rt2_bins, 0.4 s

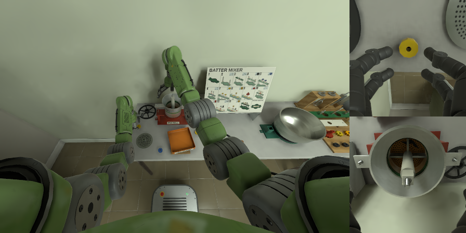R 652 11 271, 0 0 -100, -1 100 0, 126, tips 19 -91 135, 18 91 136, -18 91 135, -18 -91 135. L 574 297 39, 0 0 -100, -100 -1 0, 43, tips 19 30 147, 18 -29 147, -18 -29 147, -18 30 147. Base. Head 0 55. Camera 108 1 809, 57 0 -82, 0 -100 0

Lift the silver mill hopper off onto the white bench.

0 128 128 99 128 128 128 0 128 128 128 128 128 128 128 128 128 128 128 128 128 128 128 128 128 128 167 128 128 128 128 128 128 128 128 128 128 128 128 128 128 128 128 128
